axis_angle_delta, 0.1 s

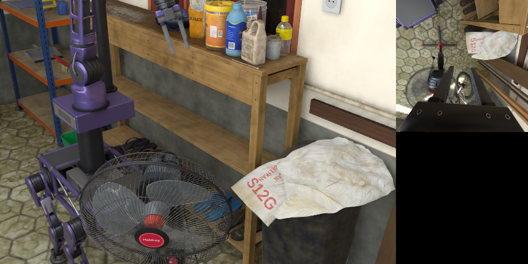R 461 144 1232, 31 14 -94, 46 85 28, 40. Camera 1659 -744 1676, -69 56 -46, 63 78 0

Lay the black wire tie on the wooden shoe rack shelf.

position: 3.6 -2.8 -1.0; rotation: 0.36 -0.43 -0.83 9.7
